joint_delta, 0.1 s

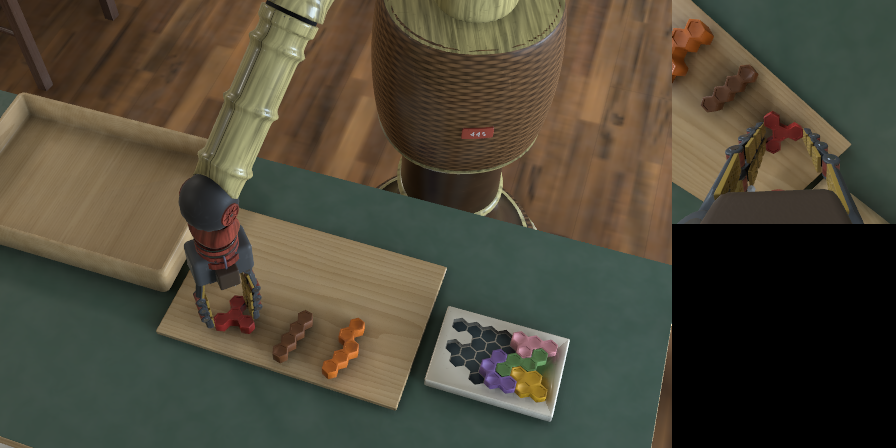R joints 39 52 11 71 0 45 -60, 592 -461 40, 0 0 -100, 35 -94 0, 58. Torso joints 249. Camera 1428 -314 1350, -61 2 -80, 5 100 -1

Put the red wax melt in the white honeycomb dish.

R500498499501500502500492
